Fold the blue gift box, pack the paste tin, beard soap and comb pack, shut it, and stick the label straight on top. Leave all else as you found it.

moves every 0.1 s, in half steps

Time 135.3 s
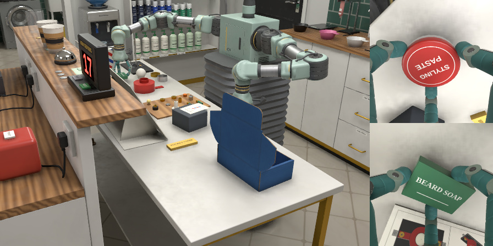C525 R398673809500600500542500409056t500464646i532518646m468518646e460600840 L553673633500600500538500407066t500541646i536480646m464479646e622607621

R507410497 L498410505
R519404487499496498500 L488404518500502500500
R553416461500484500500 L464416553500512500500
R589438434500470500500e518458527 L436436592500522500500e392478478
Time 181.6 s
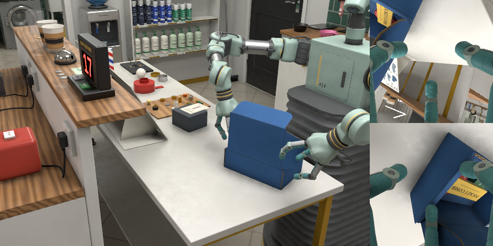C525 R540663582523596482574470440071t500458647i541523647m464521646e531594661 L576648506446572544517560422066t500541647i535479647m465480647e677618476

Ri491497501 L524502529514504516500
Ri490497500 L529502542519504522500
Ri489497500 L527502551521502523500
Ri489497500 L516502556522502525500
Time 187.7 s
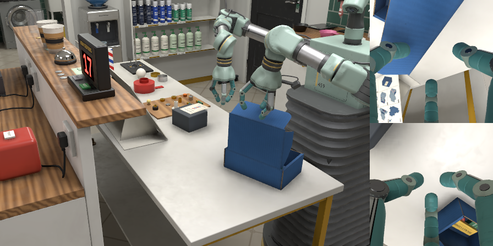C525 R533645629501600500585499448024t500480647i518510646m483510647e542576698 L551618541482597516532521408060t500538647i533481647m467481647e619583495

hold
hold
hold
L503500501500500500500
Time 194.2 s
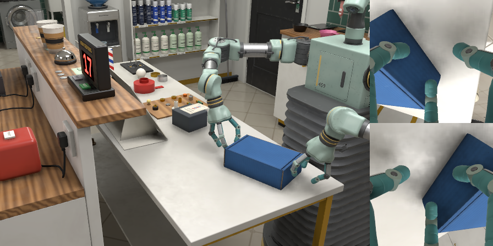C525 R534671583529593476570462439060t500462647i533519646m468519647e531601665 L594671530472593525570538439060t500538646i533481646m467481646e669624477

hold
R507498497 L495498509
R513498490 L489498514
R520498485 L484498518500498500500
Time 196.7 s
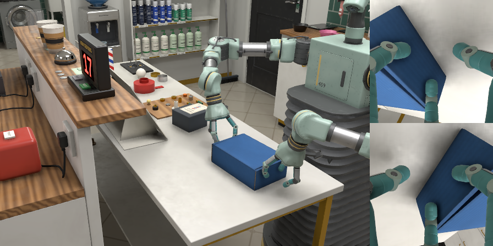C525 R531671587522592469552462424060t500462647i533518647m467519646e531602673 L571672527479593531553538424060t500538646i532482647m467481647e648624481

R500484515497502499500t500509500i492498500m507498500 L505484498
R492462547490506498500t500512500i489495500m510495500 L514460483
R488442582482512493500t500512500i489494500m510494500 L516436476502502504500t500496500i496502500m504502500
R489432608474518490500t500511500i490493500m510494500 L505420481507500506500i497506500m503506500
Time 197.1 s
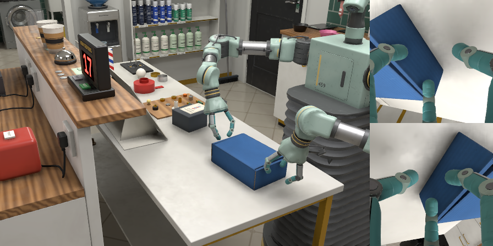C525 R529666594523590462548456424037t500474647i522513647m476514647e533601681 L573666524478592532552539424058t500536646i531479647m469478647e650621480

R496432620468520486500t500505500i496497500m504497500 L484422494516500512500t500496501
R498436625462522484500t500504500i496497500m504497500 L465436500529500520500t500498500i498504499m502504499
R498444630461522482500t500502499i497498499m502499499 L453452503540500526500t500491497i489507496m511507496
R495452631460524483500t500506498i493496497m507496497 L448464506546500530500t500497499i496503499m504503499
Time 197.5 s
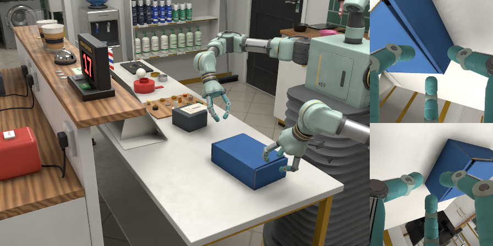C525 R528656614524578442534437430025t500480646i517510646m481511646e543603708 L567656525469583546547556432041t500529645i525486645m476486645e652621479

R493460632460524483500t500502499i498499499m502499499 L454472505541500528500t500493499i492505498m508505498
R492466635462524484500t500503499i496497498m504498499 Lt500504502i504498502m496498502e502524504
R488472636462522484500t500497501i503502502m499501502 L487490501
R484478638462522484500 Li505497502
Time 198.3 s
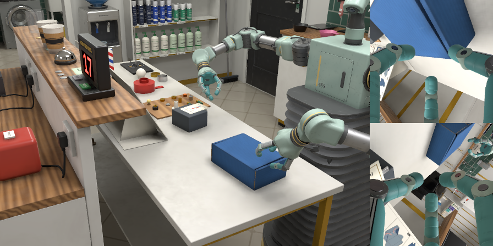C525 R522648657517543411505410458024t500480646i517510647m483510647e573604738 L562653525461572558541569441047t500532647i527485647m473484647e652625480

R475506627468520488500
R475528618471518489500
R480560589477514493500
R487592550
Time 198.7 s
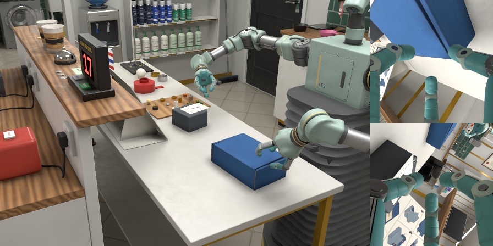C525 R518654674510527404496404472024t500480646i517510647m483510647e575605740 L562653526461572557541569441047t500532647i527485647m473484647e652625480

R494592516
R498564501
hold
hold
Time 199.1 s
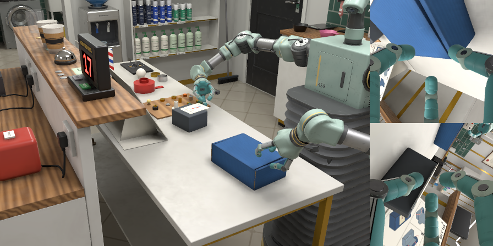C525 R517664675510526404495404474024t500480646i517510647m483510647e570609736 L561653525461572557541569441047t500532647i527485647m473484647e652625480

hold
hold
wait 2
R503496497
R503494497
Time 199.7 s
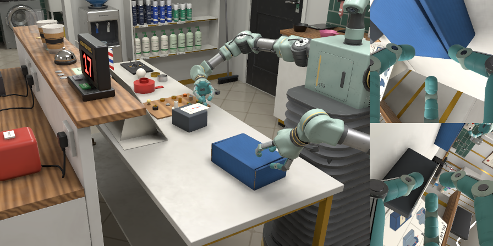C525 R517664675509526404495404474024t500480646i517510647m483510647e570609736 L562653525461572557541569441047t500532647i527485647m473484647e652625480

R503494497
L502496499
hold
hold
R498496486
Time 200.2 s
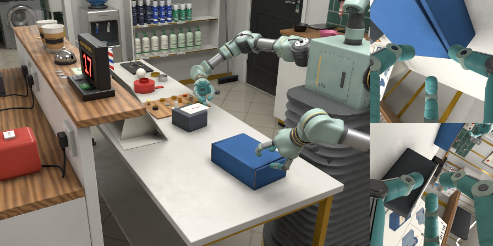C525 R517664675509526404495404474024t500480646i517510647m483510647e570609736 L561652525461572557541569441047t500532647i527485647m473484647e652625480

R493496475
R490496463
R489498459
R488498457
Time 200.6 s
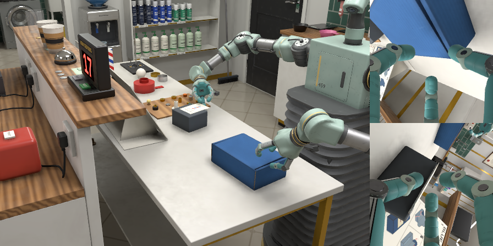C525 R516664670510526404495404473024t500480646i517510647m483510647e569610735 L561652525461572557541569441047t500532647i527485647m473484647e652625480

R487496460t500504500i496497500m504498500
R492498473i495497500m504497500
Rt500505501i495497500m505497500
R501500493t500504500i495497499m505497499
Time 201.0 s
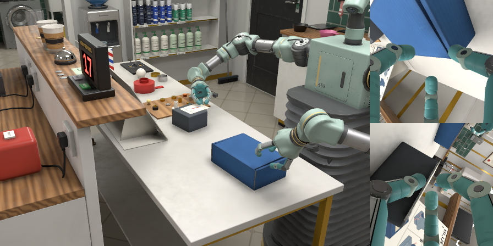C525 R514664665510526404495404474016t500484647i513508647m486508647e567611734 L561652525461572557541569441047t500532647i527485647m473484647e652625480

Rt500505500i495497500m505497500
R502500499t500506500i495497500m504497500
R502500499t500505500i495497500m504498500
Rt500505500i495497500m505497500
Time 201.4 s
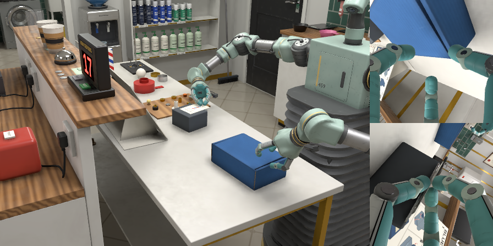C525 R514665665509526404495404474004t500490647i508505647m491505647e567611734 L561652525461572557541569441047t500532647i527485647m473484647e652625480

R504500498t500501499i499500499
Rt500503498i497498498m502498498
R504496498t500506497i493496496m505496496
R502482499i493496496m505496496
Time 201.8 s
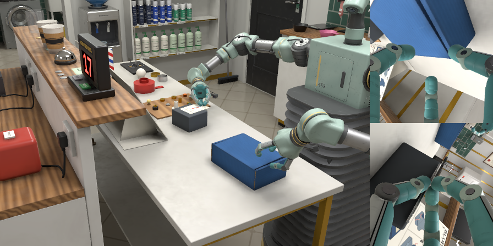C525 R514665665509526404495404474002t500490647i506504647m493505647e567611733 L561652525461572557541569441047t500532647i527485647m473484647e652625480

R502466499
R502450499
R499438498
R496428495500500500500
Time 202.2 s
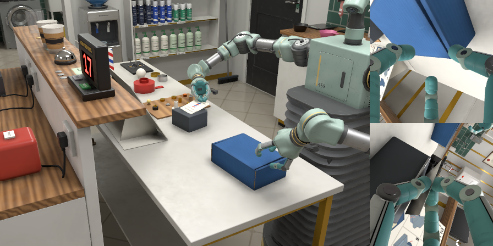C525 R513659665509526404495404474000t500491647i506504647m493504646e568609735 L561652525461572557541569441047t500532647i527485647m473484647e652625480

R492422492
R491416489
R495420483
R512440449498502496500
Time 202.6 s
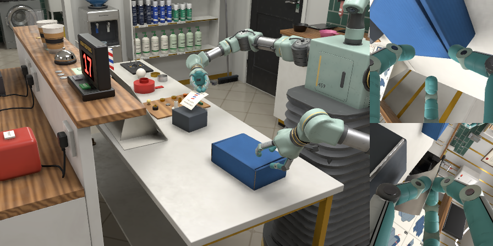C525 R512648664510526404495404473000t500491647i506504647m493504646e571606737 L561652525461572557541569441047t500532647i527485647m473484647e652625480

R533464407498502495500
R551482377499504492500
R558490363498506490500
R561492360498508490500
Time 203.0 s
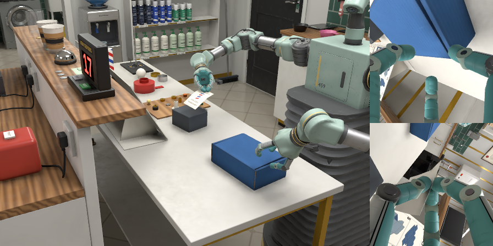C525 R517642649509525404492404474000t500491647i506504647m493504646e571606737 L561652525461572557541569441047t500532647i527485647m473484647e652625480

R562494357498508490500
R562494357498506490500
R562494357500506489500
R561494360500506489500e441518451
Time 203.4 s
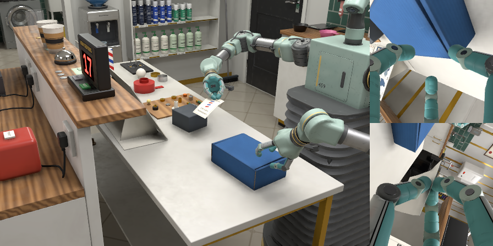C525 R527642623507524403484404475000t500491647i506504647m493504646e566608733 L561652525461572557541569441047t500532647i527485647m473484647e652625480

R561492360500508491500e434516439
R561494360499508492500e425508428
R560494358499508492500e417508412
R560496358498508490500
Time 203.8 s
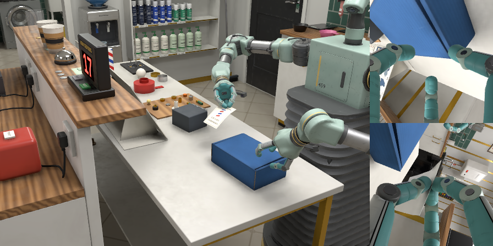C525 R537642600504523403478405476000t500491647i506504647m493504646e555610723 L561653525461572557541569441047t500532647i527485647m473484647e652625480

R558494359498508490500
R559494360498508490500
R558496365500506491500
R555510382500506491500
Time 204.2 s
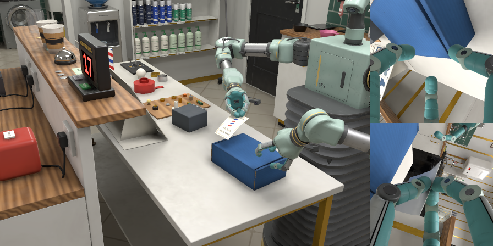C525 R546641577502522402471407478000t500491647i506504647m493504646e541610703 L561653525461572557541569441047t500532647i527485647m473484647e652625480

R547524409502504490500
R536540447506504489500
R526544480508502488500 L504496500
R520544500511502484500 L518496481
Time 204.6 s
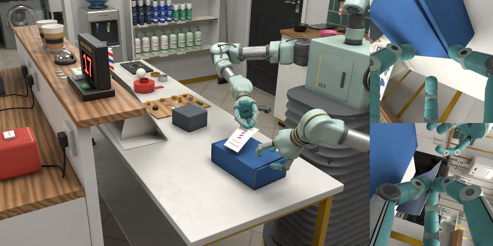C525 R552647566501525403465409476000t500491647i506504647m493504646e535613689 L562653525461572558541569441047t500532647i527485647m473484647e652625480

R517538508510500483500 L530498463
R512526508510500487500 L530498463
hold
hold
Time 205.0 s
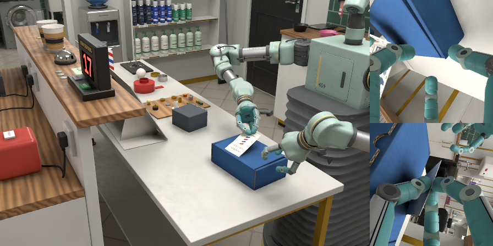C525 R554652567503529404459413472000t500491647i506504647m493504646e535614688 L565652520461572558541569441047t500532647i527484647m473484647e657624478

hold
hold
hold
hold
hold
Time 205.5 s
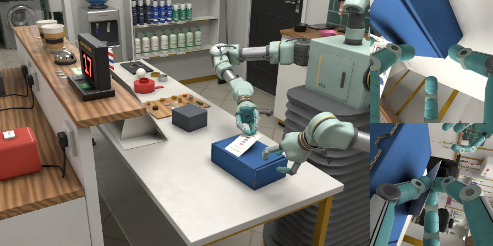C525 R554652567504530405458414472000t500491647i506504647m493504646e535614688 L566653520461572558541569441047t500532647i527484647m473484647e657624478

R502498504 L502496504
hold
hold
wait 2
R503504501506496489500 L489526520
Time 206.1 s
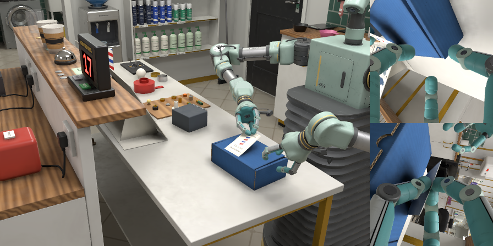C525 R554652567503530405458414472000t500491647i506504647m493504646e535614688 L566652520461572558541569441047t500532647i527484647m473484647e657624478

R503510501514494478500 L479552536
R503514501519494470500 L477566541
R503516503524496465500 L480560533
R503518503526498465500 L489548520
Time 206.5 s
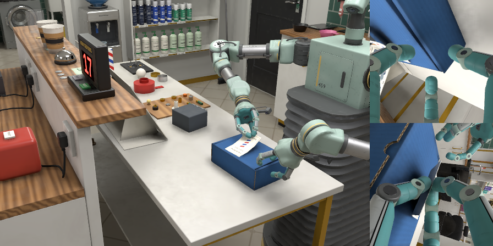C525 R554655567511537408448423463000t500491647i506504647m493504646e534608686 L562661525461572558541569441047t500532647i527484647m473484647e654629480

R505518502526500465500 L496538511
R503518503526500465500 L502524504
R503518503526500465500
R502514504528500464500
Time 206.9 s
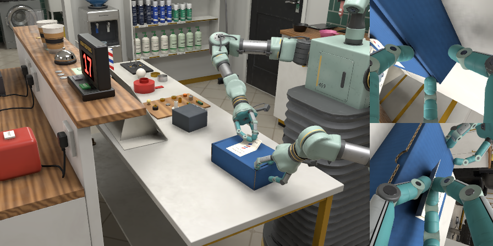C525 R556658567520547414434441453000t500491647i506504647m493505646e533598680 L562665526461572558540570441049t500532647i527482647m473482647e654632481

R499514503530500463500
R498512501528500464500
R500512500525500467500t500504498i495498498m503496498 Li501504500m499504500
R505506498523500479500t500502499i498500499m500498499 Li501505500m499505500
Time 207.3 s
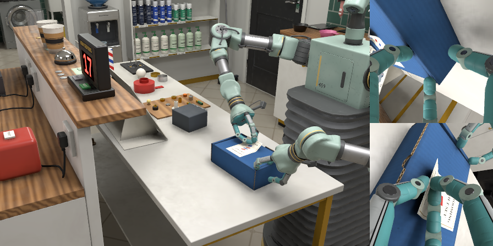C525 R556661568530554422425463446002t500490647i507502646m496508646e532587671 L561666526461572558540570441050t500532647i528481647m473481647e654632481

R510500498523500488500t500500499i500501500m498499501
R514496496522500495500t500499500i501502500m496499501 Li501505500m499505500
R517494495521500497500t500500499i500501500m497498501 Li501505500
R518492496520500500500t500499500i500502500m495499501 Li500505500m498505500
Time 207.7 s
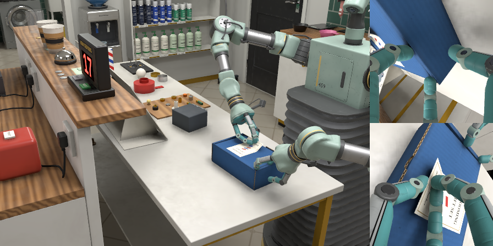C525 R557661568533562428423474442004t500489647i508503647m497510645e534578663 L561666526461571558540570441049t500532647i528483647m473482646e654632481

R520490496518500501500t500496500i502503500m493500501 Li500505500m498506500
R520490496518500501500t500486500i510507500m484505501
R518490496517500499500t500493500i503503500m489501502 Li501505500
R518490496515502500500t500487499i509505500m481504502 Lm498507500
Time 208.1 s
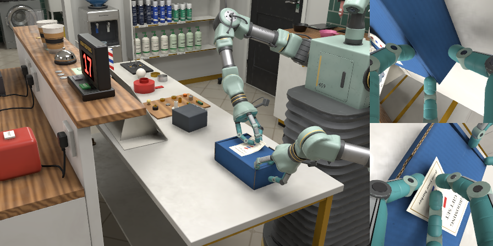C525 R559660567533568435422480440018t500482646i514508647m489513645e537569655 L562666526461571558540570441048t500532647i528485646m473482647e654632481

R517490499513502499500t500480499i513508500m475507501
R513492501508500499500t500477499i513508500m473507500
Rt500480499m475506500 Li500503501m497509499
R506496504t500493500m480503500 Lm497510499
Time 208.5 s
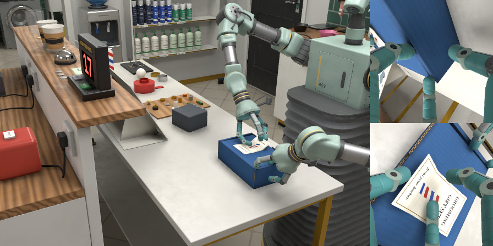C525 R560659567532572438422484440054t500460645i526515647m470519644e540564650 L562666527462571559540570441049t500532647i529485646m473481647e653632481

R503500501502500499500t500502501m495499502 Lm497511498
Rt500509502m499499503 Li500502501m497511498
Rm501499502 Lm497512498
Rt500504501m502498502
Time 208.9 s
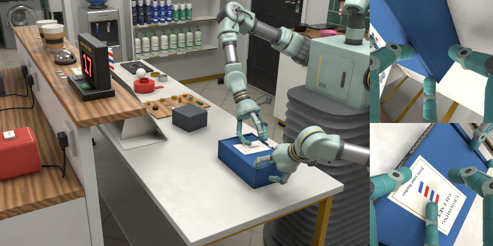C525 R560658567532572439422484440052t500466647i527516647m470519646e540563650 L562665527462571559540570441049t500532647i528485646m473481647e653632481

Rt500502500m502498501 Li499501501m497513498
R504496498t500502499i498499499m500499500e496508502
R504486498t500501500i500500499m501498501 Li499500501m497514497
R519480505i501500500
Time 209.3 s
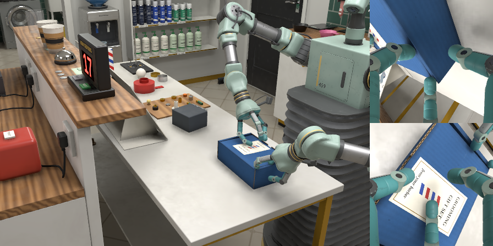C525 R561658567532572439422484440048t500468646i526515646m471517646e540563650 L562665527462571559540570441049t500532647i528485646m472482647e653632481

R550482515m501499500 Li500500501m498514498
R563496518
R553512516
R531518510
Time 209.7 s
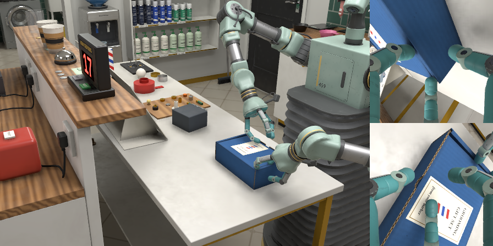C525 R568657569532572439422484440048t500468647i528516647m473516646e540563652 L562665526461571558539570441048t500532647i527484647m472483646e654632481

hold
R503500501
R497486499 Lm498514499
R480480489
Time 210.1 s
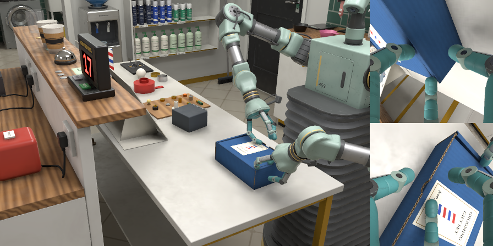C525 R570658569533572439422484440048t500468647i528516647m473516646e539565652 L561665526461571558539570441048t500532647i528485647m472483646e654632481

R453482477
R443496470 Lm498514498
R453510477
R475516487 Li500499500
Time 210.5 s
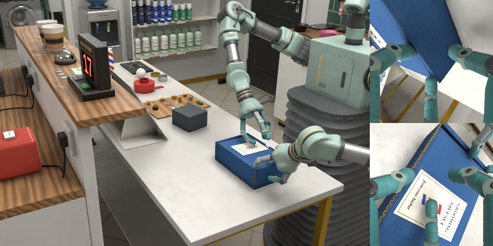C525 R562657565533572439422484440048t500468647i528516647m473516646e541563649 L561665526461571558539570441048t500532647i528484647m472484647e654632481

hold
R496500500
R497486499
R481480491
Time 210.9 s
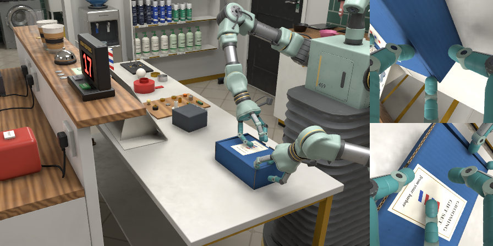C525 R561658565533572439422484440048t500468647i528516647m473516646e540564648 L561665526461571558539570441048t500532647i528484647m472484646e654632481

R453482477e502500486
R442496473
R453512477 Lm498515499
R475518487
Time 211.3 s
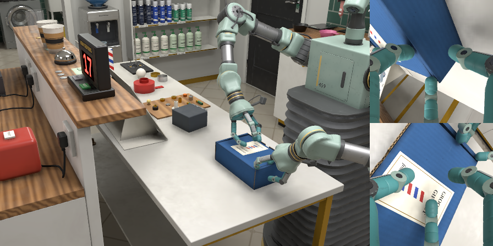C525 R553657561533572439422484440048t500468647i528516647m473516646e540564646 L561665526460571558539570441048t500532647i528484647m472484646e654632481

hold
R497494499 L507486490t500508500i508496500m490510499
R500478500 L514444476t500516500i517491499m480505499
R499452507t500492500i507504500m491504501e511472515 L520402461t500523500i522488499m470498498
